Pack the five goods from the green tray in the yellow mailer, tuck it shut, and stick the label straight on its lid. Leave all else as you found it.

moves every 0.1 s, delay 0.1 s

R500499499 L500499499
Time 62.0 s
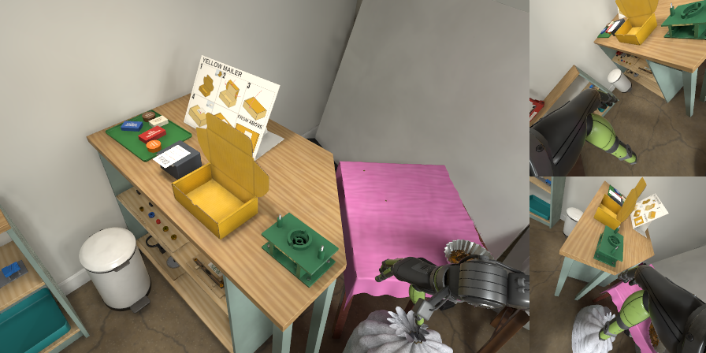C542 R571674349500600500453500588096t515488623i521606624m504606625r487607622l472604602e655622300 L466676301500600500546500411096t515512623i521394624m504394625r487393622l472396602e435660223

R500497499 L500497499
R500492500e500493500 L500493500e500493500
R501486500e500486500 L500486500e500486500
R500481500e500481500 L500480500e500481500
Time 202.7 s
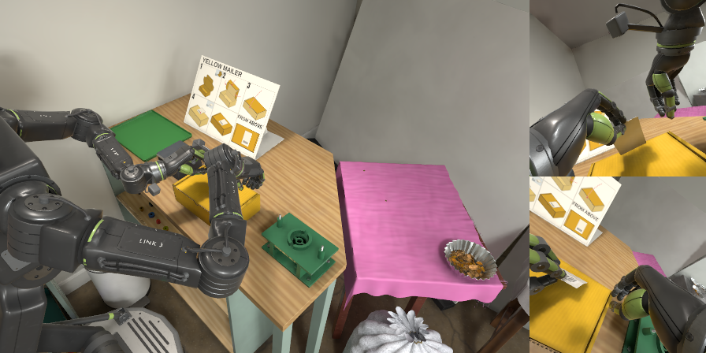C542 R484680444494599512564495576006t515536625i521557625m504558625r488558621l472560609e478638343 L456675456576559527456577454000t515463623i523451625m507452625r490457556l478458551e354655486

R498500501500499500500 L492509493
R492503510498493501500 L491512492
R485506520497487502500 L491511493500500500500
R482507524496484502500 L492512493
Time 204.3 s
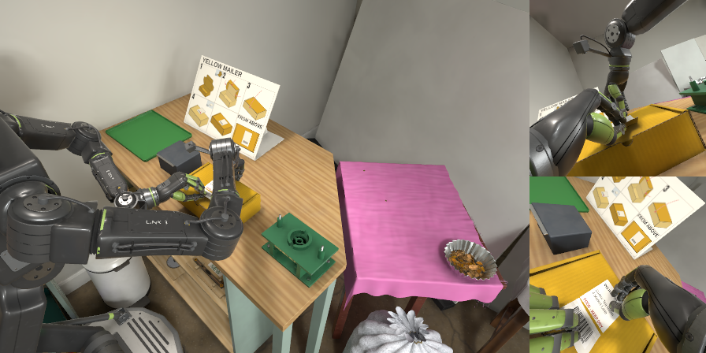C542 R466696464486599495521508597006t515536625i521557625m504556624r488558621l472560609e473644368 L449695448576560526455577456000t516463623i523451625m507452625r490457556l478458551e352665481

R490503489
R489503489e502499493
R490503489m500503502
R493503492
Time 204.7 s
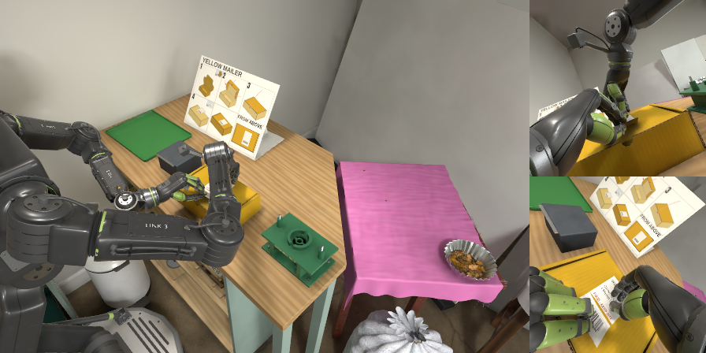C542 R462696461487599495521507597006t515536625i521557625m504556624r488558621l472560609e474644364 L449695448576560526455577456000t516463623i523451625m507452624r490457556l478458551e352665481

hold
Rm500503502
hold
hold
R498506498m500504503 L499499500499500501500t500495499i500502499m499503499
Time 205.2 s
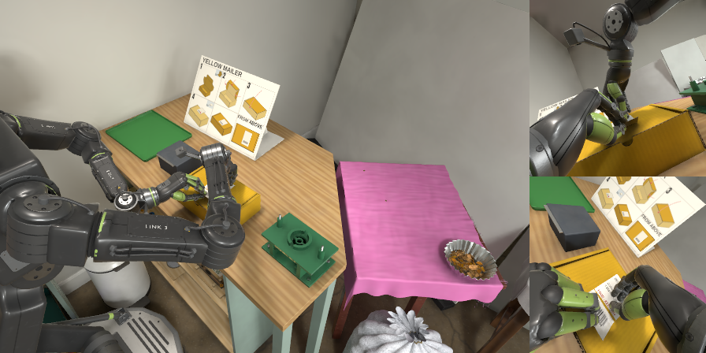C542 R461696459487599495521507597006t515536625i521557625m504556625r488558621l472560609e475644363 L449695448576560526455577456000t516463623i523451625m507452624r490457556l478458551e352665481

R498508498 L499498500498500502500t501500500i500501500m500501500
L499497499496500503500t500502500i500497500m500498500
R497508497m500506504 L498498499495500504500t500504500i500495500m500496500
Rm500507504 L498498499494500505500t500507500i500488500m500489499r500501502l500501501
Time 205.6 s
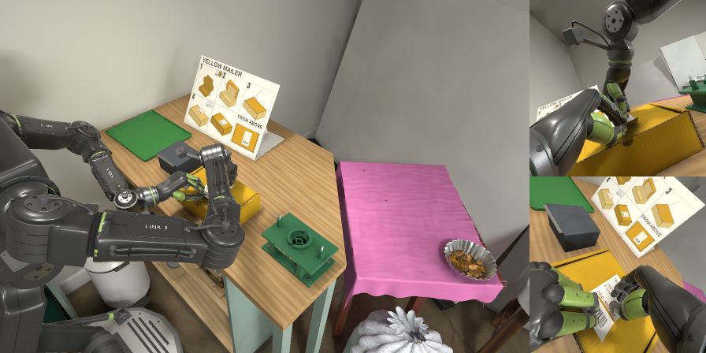C542 R461696459487599496521507598004t515536625i521557625m504555624r488557621l472560609e475644363 L449695448574563524452574453000t516465624i523451625m506451625r490457556l478458551e352664481

Rm500508504r500501501 L498497498494500506500t499508500m500488500r500501504l501503503
L496497496494500506500t499507500l500502505
Rm499510505 L495498495494501505500t499506500i501497500r500501506l500501503e501495503
Ri500502501 L494498494494501505500m500499501l500500502
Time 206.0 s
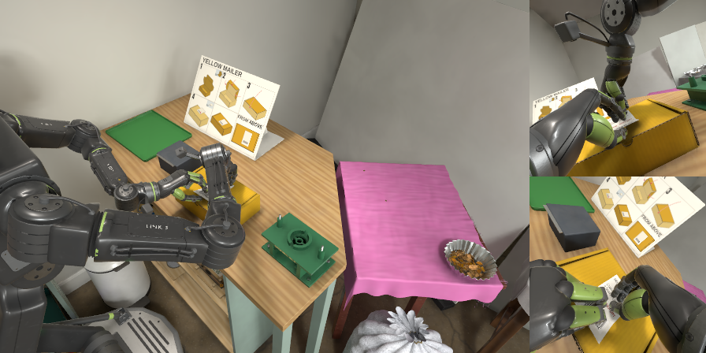C542 R461696459487599496521507598004t515536625i521556625m504554624r488556621l472560609e475644363 L449695448568571519447566447017t515471624i523440625m506439624r490458559l479461554e351663482

Ri500503501m499511505r499503501 L495498495495500504500r500501504l501500502
Rm499511506r499503501 L498499498497500502500t500500501
Rm499512506 Lt501498501r500500502l500500502
Ri500503501r500503501 L499500500500500501500l500500502
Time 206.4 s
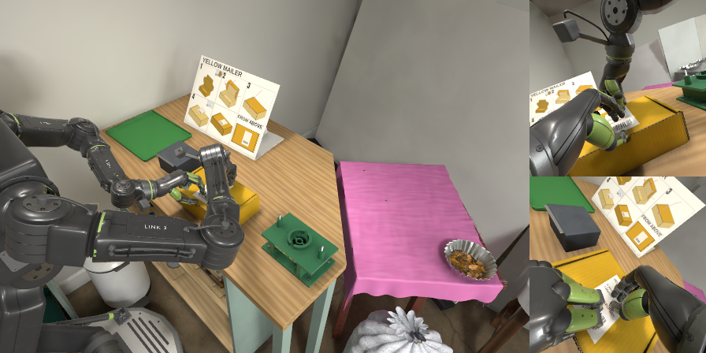C542 R461696459487599496521507597004t515536625i521556625m504555624r487557621l472560609e474644363 L447695446564575513443559443022t514475624i524438625m506438625r490460565l479461557e351662483

Rm500513506 Lt501498500r500500501
L500499500t500499500l500500502
Rm500514506 Lt500498500
Rm499515506 Lt500496500
Lt500496500
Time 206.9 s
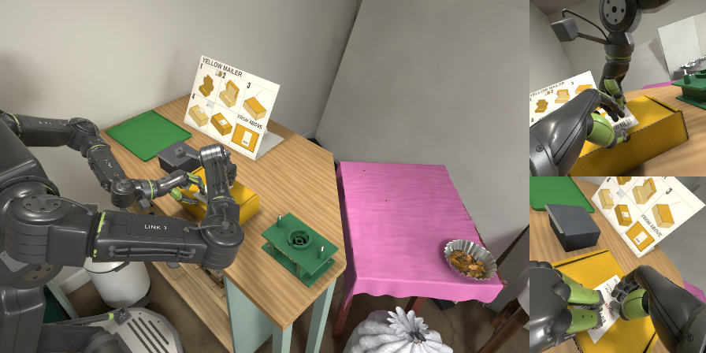C542 R461696459487599496521507597005t515536625i521557625m504555624r488558621l472560609e474644363 L447695446564576513443558443019t515472625i524438625m506438625r490460566l478461560e351662483

Ri501502500m499516506
L500500501
Rm499516506r500502501
Rm499517507
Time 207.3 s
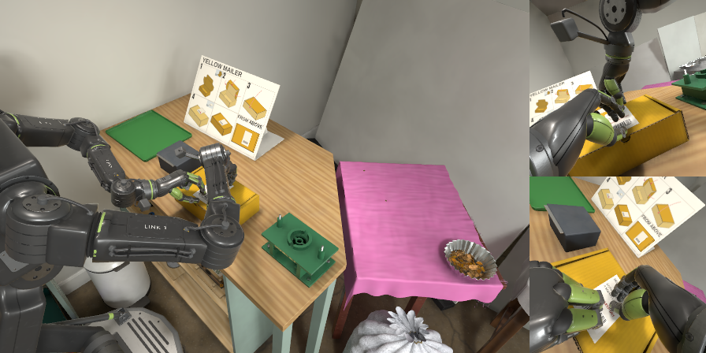C542 R461696459487599496521507597005t515536625i521558625m504555624r488558621l472560609e474644363 L447695446564576513443558443015t516468625i524438625m506438625r490460566l478461560e351662483

hold
Rm499518507 L499499500
R500507499i499500501 L494496498t499512500i500488501m500488500
R502505501i499499500m499519507 L484490494t499524500i499479501m500478500
R505504504 L476486498t500533500i500468501m500473501e488496508
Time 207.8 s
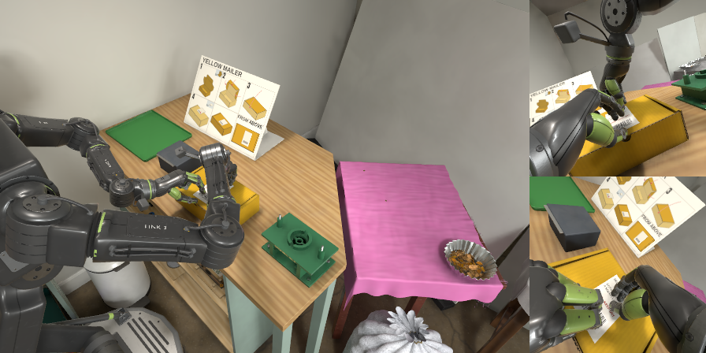C542 R461696459487599495521507597005t515536625i521558626m504555625r488558622l472560609e474644363 L445694445564576513442558443029t515475625i524431626m506431626r490460566l478461560e351662483

R508504507m499519507 L472485509t500532498i500467498m500471500e480490515
R508504508m499519506 L470485519m500477499e472487519
R507505507r500499500 L469484522t500510498e468486520
R505505504 L471484523e466483519
